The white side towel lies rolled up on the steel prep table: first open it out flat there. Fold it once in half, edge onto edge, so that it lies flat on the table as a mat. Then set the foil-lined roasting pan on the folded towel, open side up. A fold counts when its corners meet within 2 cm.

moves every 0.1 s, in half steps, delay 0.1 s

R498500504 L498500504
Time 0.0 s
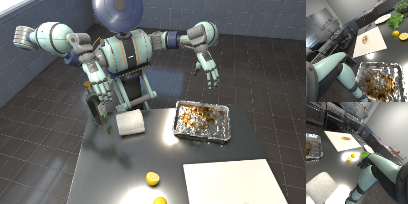C546 R438632399500600499548500412096t515488623i521606624m504606625r487607622e348595455 L550647426500600500452501588096t515512623i521394624m504394625r487393622e573637513

L502520510500510500500t500497501i500503501m500504500r500504500
L507552519500526500500t500493501i500507501m500507500r500507500
L513574526500534500500t500490501i500510501m500510500r500510500
L514578526499536502500t500489500i500510500m500511500r500511500
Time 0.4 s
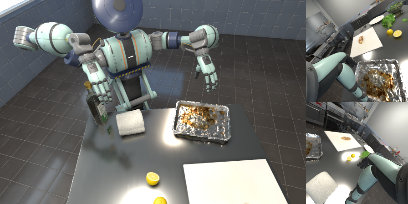C546 R438633399500600499548500412096t515488623i521606624m504606625r487607622e348595455 L551657429501600500467500594089t515505624i521402626m504401625r488400622e577645520

L513578526499538502500t500490500i500510500m500511500r500511500
L511578525500538500500t500489500i500510500m500511500r500511500
L511578525500538500500t500489500i500511500m500511500r500511500
L511578525502538501500t500498500i500500499m500501500r500505500e507538532
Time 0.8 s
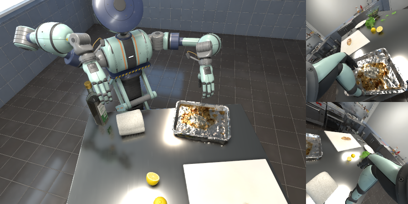C546 R438632399500600499548500412096t515488623i521606624m504606625r487607622e348595455 L554675434501600499496501600062t515492624i521415626m504414625r488414622e581656532

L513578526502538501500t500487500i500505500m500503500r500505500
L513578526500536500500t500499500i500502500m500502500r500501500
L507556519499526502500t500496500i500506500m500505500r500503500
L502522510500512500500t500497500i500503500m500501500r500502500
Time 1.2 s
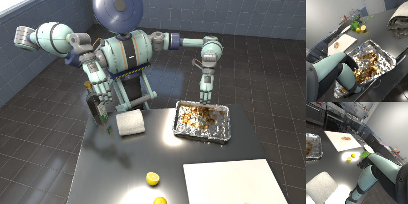C546 R438632399500600499548500412096t515488623i521606624m504606625r487607622e349596455 L557690438500600500519500598053t515486625i521418625m504417625r488418622e582661540

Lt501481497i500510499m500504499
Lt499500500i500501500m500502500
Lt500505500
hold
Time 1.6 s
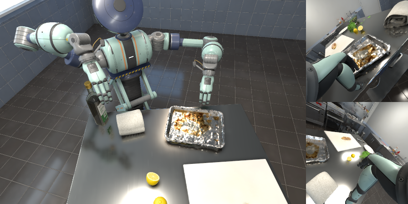C546 R438632399500600499548500412096t515488623i521606624m504606625r487607622e349596455 L557691439500600500522500598045t515481624i521422625m504420625r488420622e582663541

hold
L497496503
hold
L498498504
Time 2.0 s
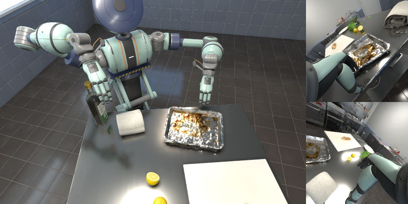C546 R438632399500600499548500412096t515488623i521606624m504606625r487607622e349596455 L557691439500600500522500598050t515486624i521421625m504420625r488420622e582663541

hold
hold
L474500475
L449504448
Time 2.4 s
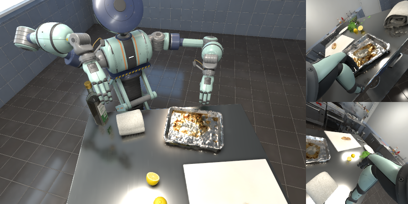C546 R438632400500600499548500412096t515488623i521606624m504606625r487607622e349596455 L555691437500600500522500598050t515486624i521421625m504421625r488420622e582663538

L443510441499502502500
L454518452
R498498504 L472534474
L487544494
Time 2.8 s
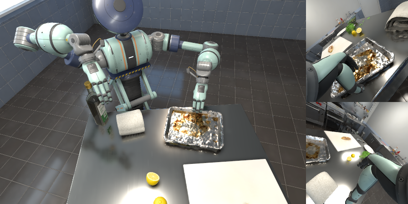C546 R438633399500600499548500412096t515488623i521606624m504606625r487607622e349596455 L545696426500600500523500597050t515486624i521421625m504420625r488420622e580666526

L497532503
hold
hold
hold
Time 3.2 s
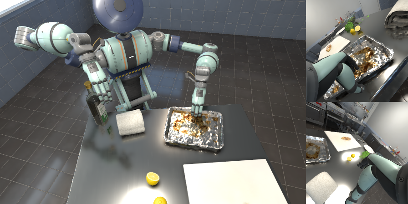C546 R438632399500600499548500412096t515488623i521606624m504606625r487607622e349596455 L545700426499600500523500597050t515486624i521421625m504420625r488420622e580668527

hold
L499502502501500498500
L499506502
L497510501
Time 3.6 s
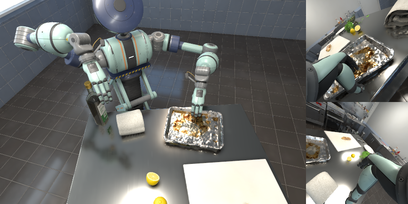C546 R438632399500600499548500412096t515488623i521606624m504606625r487607622e349596455 L545701426500600500523500597050t515486624i521421625m504420625r488420622e579668526

L498510504
L498510504
L499510502
L499510502
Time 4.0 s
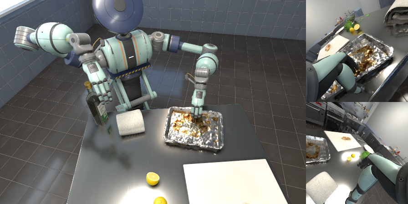C546 R438632399500600499548500412096t515488623i521606624m504606625r487607622e349596455 L545703426500600500523500597050t515486624i521421625m504420625r488420622e579669527

L498510504e495502487
L498508504
L498498504
hold
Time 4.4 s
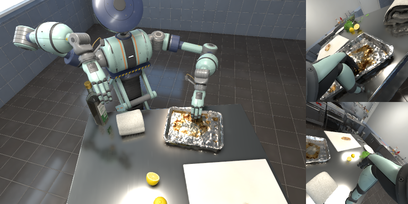C546 R438632399500600499548500412096t515488623i521606624m504606625r487607622e348595455 L545704426500600500523500597050t515486624i521421625m504420625r488420622e579668527

R499500502
hold
hold
hold
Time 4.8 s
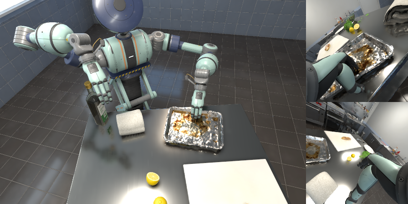C546 R438633399500600499548500412096t515488623i521606624m504606625r487607622e348595455 L545704426500600500523500597050t515486624i521421625m504421625r488420622e579668527

L497492503t500496500i500503500m500503500r500504500
L497484503t500495500i500505500m500505500r500505500
L496480500m500505500r500505500
L495482502t500496500i500505500m500505500r500505500
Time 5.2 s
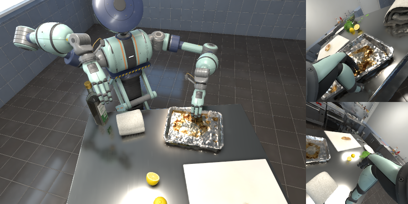C546 R438633399500600499548500412096t515488623i521606624m504606625r487607622e348595455 L545702426500600500523500597043t515482624i521424625m504424625r488424622e579668527

L497488503t500496500i500504500m500505500r500505500
Li500504500m500505500r500505500
Lt500496500i500504500m500505500r500505500
Lt500496500i500504500m500505500r500505500
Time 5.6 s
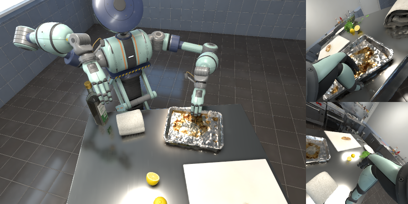C546 R438633399500600499548500412096t515488623i521606624m504606625r487607622e348595455 L545701426500600500523500597034t515478624i521429625m504430625r488429622e579667526

Lt499496500i500504500m500505500r500505500
Lt499496500i500504500m500505500r500505500
Lt500496500i500504500m500505500r500505500
Lt500496500i500504500m500505500r500505500
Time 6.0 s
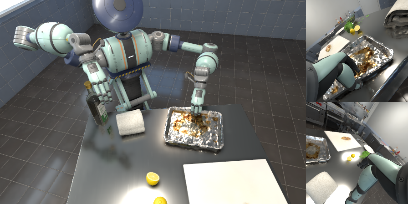C546 R438633399500600499548500412096t515488623i521606624m504606625r487607622e348595455 L545701426500600500523500597022t515473624i521435625m504437625r488436622e579667526

Lt500495500i500504500m500505500r500505500
Lt500495500i500505500m500505500r500505500
Lt500501500i500505500m500505500r500505500
Lt500501500i500505500m500505500r500505500
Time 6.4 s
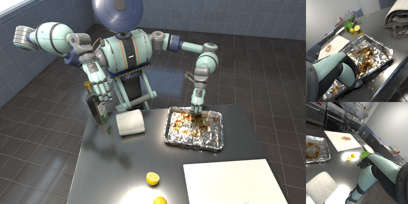C546 R438633399500600499548500412096t515488623i521606624m504606625r487607622e348595455 L545701426500600500523500597014t515470625i521439625m504442625r488442622e579667526

Li500505500m500505500r500505500
Li500505500m500501500r500505500
Li500505500
Lt500497499i500503500m500502499r500503500
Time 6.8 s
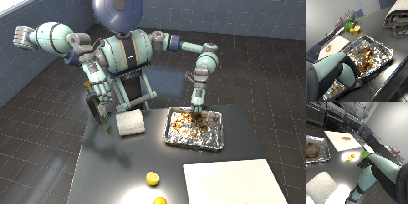C546 R438633399500600499548500412096t515488623i521606624m504606625r487607622e348595455 L544701426500600500523500597011t515472625i521446626m504446626r488448622e579667526

Lt501492499i500502499m500503499
Lt501488497i500504497m500504498r500502499
Lt501487497r500503499
Li500505498m500504499
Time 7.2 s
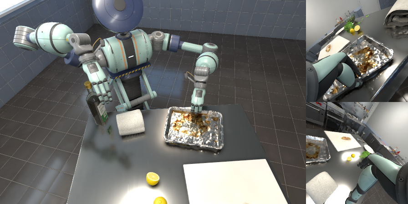C546 R438633399500600499548500412096t515488623i521606624m504606625r487607622e348595455 L544701426500600500523500597008t515470625i521447624m504447625r487449622e579667526

L499498502500498500500
Lr501504498
Lm500504498
Li499504499
L499498502500496500500
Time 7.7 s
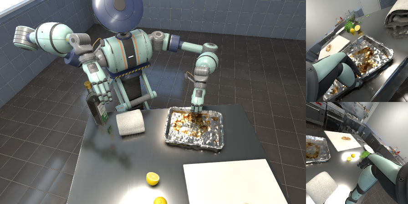C546 R438633399500600499548500412096t515488623i521606624m504606625r487607622e348595455 L545700426500600500522500597007t515470625i521447625m504448625r487450622e579667526

L499500502500488500500
L499500502499480502500
L502500501500476500500
L502500501500474500500
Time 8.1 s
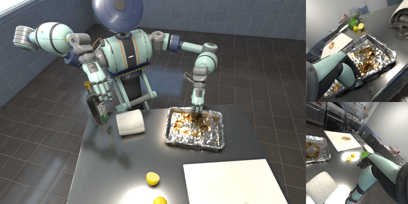C546 R438633399500600499548500412096t515488623i521606624m504606625r487607622e348595455 L545700425500600500510500600008t514471625i521449625m504447626r487448622e579667526

L503500499500474500500t502486496i500501499
L501500498500472500500
L502502496500470500500t504485496i500498500r501505498
L504502495500468500500i500501500m501503499
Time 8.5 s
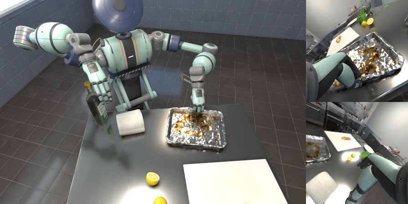C546 R438633399500600499548500412096t515488623i521606624m504606625r487607622e348595455 L545700425500600500492500600009t512473625i521450624m504447626r487446623e579667525

L504502495500468500500t506484496
L503502493500468500500t507483496m500502499r501506497
L503502493502466501500
L503502493502464501500t507484497
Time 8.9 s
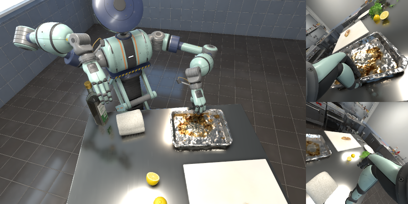C546 R438633399500600499548500412096t515488623i521606624m504606625r487607622e348595455 L546700423500600499469501595009t512473625i521451624m504447626r488444623e578667521

L504502491500464500500r500506497
L507502490500464500500t508484497r500506497
L509502489502464501500
L510502487502464501500
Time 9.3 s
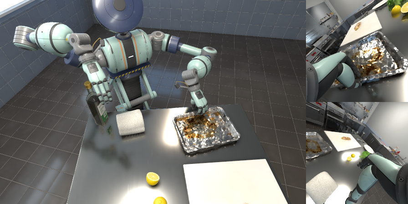C546 R438633399500600499548500412096t515488623i521606624m504606625r487607622e348595455 L548700420500600499443500582009t512472625i521451624m504446626r487444623e575668513

L512502488500462500500
L512502488500462500500
L514502489502462501500
L517502488502462501500e476498456
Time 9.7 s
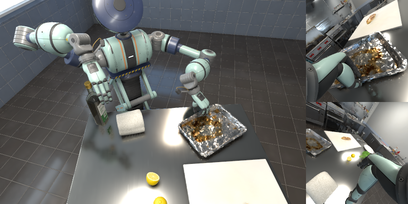C546 R438633399500600499548500412096t515488623i521606624m504606625r487607622e348595455 L551700417500600500423500564009t512472625i521451624m504446626r487444623e571668506

L519502487500462500500e477494459
L519502487501464498500t508485496r501505498e474500460
L521502488500464500500
L523502488500464500500r501506497
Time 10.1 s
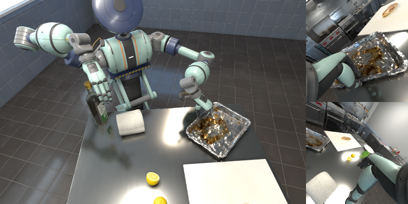C546 R438632399500600499548500412096t515488623i521606624m504606625r487607622e349596455 L555700413500600499409500542009t513473625i521451624m503446626r488443623e567666500

L524502491502464501500
L524502491502466501500
L526502492500466500500
L527500493500466500500
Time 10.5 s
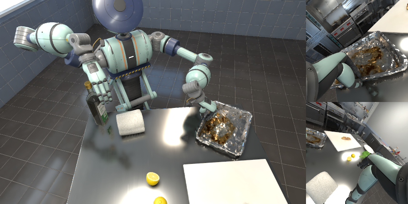C546 R438633399500600499548500412096t515488623i521606624m504606625r487607622e349596455 L561700410500600500402500517009t514472625i521451624m503446626r488443622e563666494

L529500494500468500500
L529500494500470500500m501505498r500504498
L528500495500470500500
L528500497500472500500
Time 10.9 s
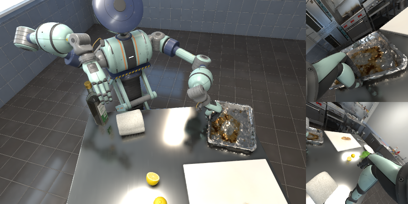C546 R438633399500600499548500412096t515488623i521606624m504606625r487607622e349596455 L568700408500600501400500495009t515472625i521451624m504446626r487443622e559665489

L528502497498472499500
L529502498498474499500
L529502500500476500500
L523500502499480502500
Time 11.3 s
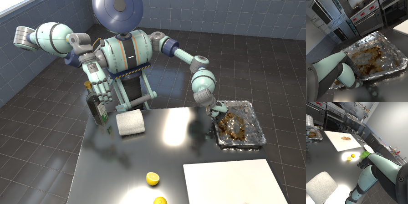C546 R438633399500600499548500412096t515488623i521606624m504606625r487607622e349596455 L574700407500600500403500476009t515472625i521451624m504446626r487444622e555664485

L509500504499488502500
hold
hold
L506500505498508499500
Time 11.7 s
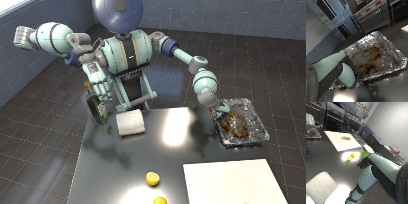C546 R438633399500600499548500412096t515488623i521606624m504606625r487607622e349596455 L576700407500600500404500471009t515472625i521450624m504446626r487444622e554663484

L515500505498516499500
L520498505500520500500i500502499m500505498r500502499e502494501
L518498504500518500500e500490500
L511498505498510499500t502487497i500504498r500499500e495496496
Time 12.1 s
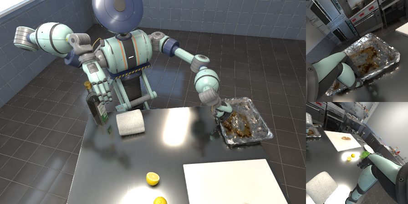C546 R438633399500600499548500412096t515488623i521606624m504606625r487607622e349596455 L579700407500600500401500483007t518470625i521449624m504447626r487446621e557663487

Le487500485
L498498504
L498498504500500500500t500488497i499506498
Lt500491498i499504499m500503499
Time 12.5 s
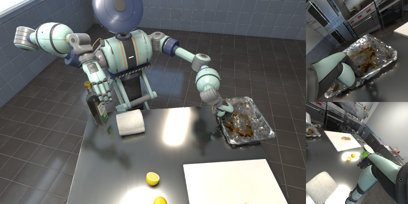C546 R438633399500600499548500412096t515488623i521606624m504606625r487607622e349596455 L580700407501600500401500486007t518470625i521449624m504447626r488445621e559662488

Lt500497499i500501499m500501499
Lt501500500i501500500m500499500
Lt500501500i501499500r500499500
Li500499500m500499500r500498500
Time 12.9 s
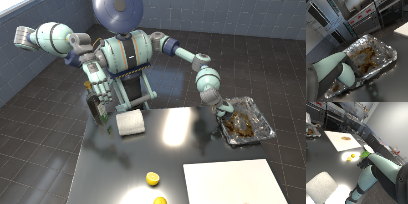C546 R438633399500600499548500412096t515488623i521606624m504606625r487607622e349596455 L581700407501600500401501486010t518471625i522448625m504446626r488445621e559662488

Lt500501500i500499500m500499500
Lt500503500i500497500m500497500r500496500
Lt499506499i500490500m500492500r500492500
Lt498507499i500487500m500487499r500489501
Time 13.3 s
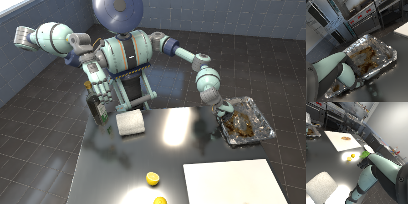C546 R438633399500600499548500412096t515488623i521606624m504606625r487607622e349596455 L581700407501600500401501486016t518474625i522444625m504443626r488441621e559662488

Lt498508500i500485501m500486500r500489501
Lt498506500i500488501m500488500r500490501
Lt499503500
Lt499500500r500496500
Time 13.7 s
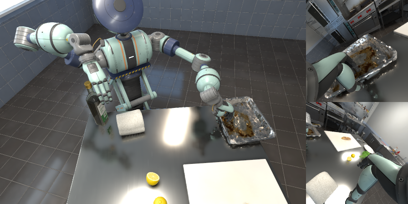C546 R438633399500600499548500412096t515488623i521606624m504606625r487607622e349596455 L580700407501600500401501486039t515482625i522428625m504427626r487428622e559662488

Lt500498500
hold
Lt500498500
hold
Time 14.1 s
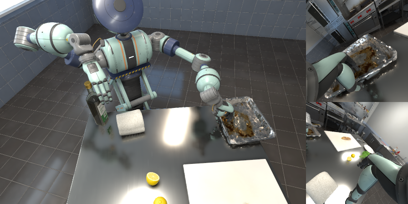C546 R438633399500600499548500412096t515488623i521606624m504606625r487607622e349596455 L580700407501600500401501486038t515480625i522427625m504426626r487426622e559662488

hold
R498496504 L496496505
R498486504e520482485 L496486505e481492483
R498474504e520470485 L498474504e481478483
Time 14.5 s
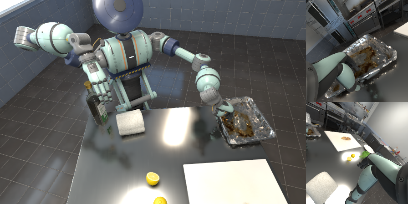C546 R438632399500600499548500412096t515488623i521606624m504606625r487607622e349595455 L580699407501600500401501486038t515480625i522427625m504426626r487426622e559662488

R498462504e521460483 L498462504e482466481
R498454504e521456483 L498454505e482462481
R497450503e522452486 L496450505e482458481
R497456503e520454485 L496456505e482460481
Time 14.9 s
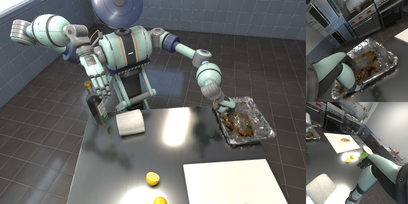C546 R438622399500600499548500412096t515488623i521606624m504606625r487607622e349587455 L580690407501600500401501486038t515480625i522427625m504426626r487426622e559653488

R498460504e521456483 L498460504e482462481
R498462504e521456483 L498460504e480462480
R498460504e521456483 L498460505e480462480
R498460504e521456483 L498462505e482462481
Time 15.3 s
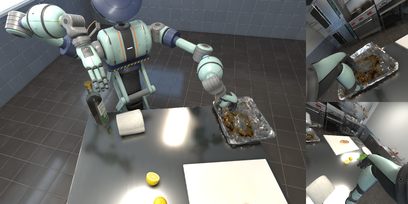C546 R438613399500600499548500412096t515488623i521606624m504606625r487607622e349578455 L580681407501600500401501486038t515480625i522427625m504426626r487426622e559644488

R498460504e521456483 L498462505e480462480
R498460504e521456483 L497458503e480462480
R498462504e519456482 L497462503e480464480
R497462503e520456480 L498462505e480462480
